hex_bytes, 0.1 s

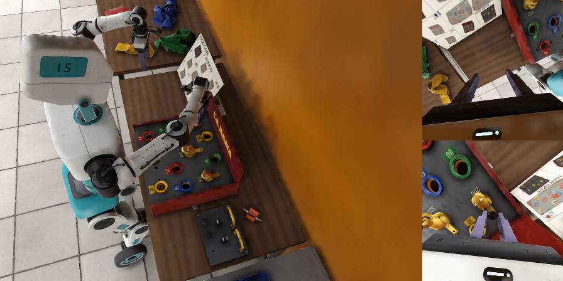R 15 1255 970, 0 100 1, 51 -1 86, 32. L -261 1072 1174, 0 100 0, -6 0 -100, 80. Base. Camera 1400, 5 83 56, 100 -6 0

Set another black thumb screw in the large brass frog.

800800800800800800FEB800800800800800800600800800800
